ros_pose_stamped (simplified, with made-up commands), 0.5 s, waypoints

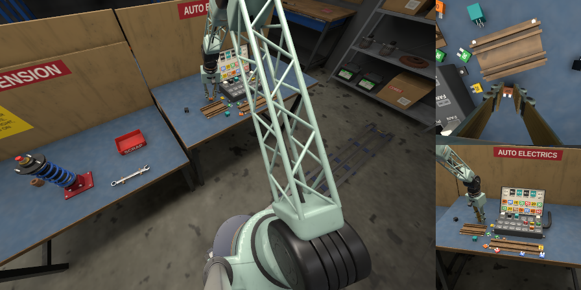R 976 171 885, 15 2 -99, -5 100 1, 28. Base. Camera 51 204 1584, 57 -5 -82, -9 -100 0
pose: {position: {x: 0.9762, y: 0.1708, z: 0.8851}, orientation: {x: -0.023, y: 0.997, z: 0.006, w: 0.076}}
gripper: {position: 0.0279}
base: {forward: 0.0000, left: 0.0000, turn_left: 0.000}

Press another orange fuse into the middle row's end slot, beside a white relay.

pose: {position: {x: 0.9814, y: 0.1423, z: 0.9199}, orientation: {x: 0.159, y: 0.974, z: 0.162, w: 0.029}}
gripper: {position: 0.0181}
